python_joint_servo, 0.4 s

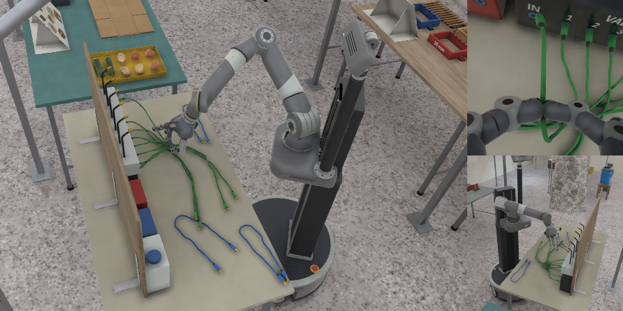R joints 52 56 84 122 111 -60 -39, 607 132 967, 42 16 -90, 61 -78 15, 0, tips 0 -14 159, 30 107 171, 0 7 160, -30 94 176. Torso joints 742. Base. Camera 231 1498 2454, 5 -68 -73, -98 -17 9
arm.servo_j([0.900, 0.980, 1.474, 2.124, 1.934, -1.042, -0.686])
arm.gripper.move(0.000)
arm.move_thumb(0.000, -0.014, 0.159)
arm.move_index(0.030, 0.107, 0.171)
arm.move_middle(0.000, 0.007, 0.160)
arm.move_ring(-0.030, 0.094, 0.176)
torso.move(0.742)
base.move(0.000, 0.000, 0.000)

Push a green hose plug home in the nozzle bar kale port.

arm.servo_j([0.959, 1.107, 1.540, 2.119, 2.022, -1.083, -1.064])
arm.move_thumb(0.000, 0.006, 0.144)
arm.move_index(0.030, 0.108, 0.170)
arm.move_middle(0.000, -0.021, 0.137)
